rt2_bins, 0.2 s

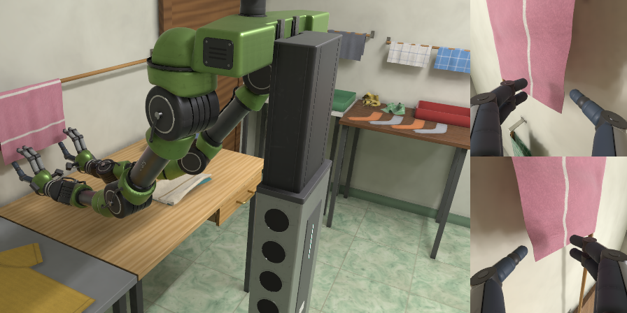R 828 -100 1013, 79 -5 61, -61 3 80, 66, tips 0 -42 146, 12 41 147, -12 41 147. L 832 96 1005, 80 4 60, 60 3 -80, 66, tips 0 42 146, 12 -41 147, -12 -41 146. Base. Camera -391 938 1631, 40 -82 -41, -89 -45 5

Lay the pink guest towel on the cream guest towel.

0 132 128 137 128 128 128 121 128 128 128 128 128 128 128 128 128 131 128 137 128 128 128 122 128 128 128 128 128 128 128 128 128 128 128 128
